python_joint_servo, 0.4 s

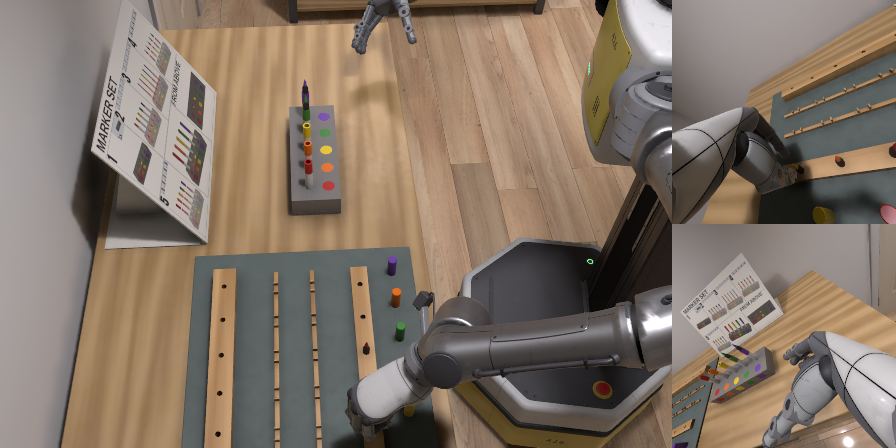R joints 30 81 -40 117 -87 28 -104, 526 -186 139, -2 90 -43, 91 -16 -38, 104, tips 9 -10 133, 25 112 135, 6 113 135, -11 113 131. L joints 96 114 -122 103 -110 35 -127, 465 621 70, 0 0 -100, -86 -51 0, 8, tips 16 -33 135, 17 -68 135, 7 -47 81, -11 -44 71. Torso joints 660. Base. Camera 460 1104 1145, 8 -62 -78, -99 -13 0
right.servo_j([0.524, 1.408, -0.694, 2.047, -1.514, 0.497, -1.808])
right.gripper.move(0.104)
right.move_thumb(0.009, -0.010, 0.133)
right.move_index(0.025, 0.112, 0.135)
right.move_middle(0.006, 0.113, 0.135)
right.move_ring(-0.011, 0.113, 0.131)
left.servo_j([1.674, 1.981, -2.123, 1.799, -1.925, 0.619, -2.217])
left.gripper.move(0.008)
left.move_thumb(0.016, -0.033, 0.135)
left.move_index(0.017, -0.068, 0.135)
left.move_middle(0.007, -0.047, 0.081)
left.move_ring(-0.011, -0.044, 0.071)
torso.move(0.660)
base.move(0.000, 0.000, 0.000)

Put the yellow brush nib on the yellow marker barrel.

right.move_middle(0.007, 0.113, 0.135)
left.servo_j([1.654, 1.960, -2.136, 1.799, -1.967, 0.587, -2.161])
left.gripper.move(0.009)
left.move_thumb(0.016, -0.033, 0.134)
left.move_middle(0.007, -0.047, 0.080)
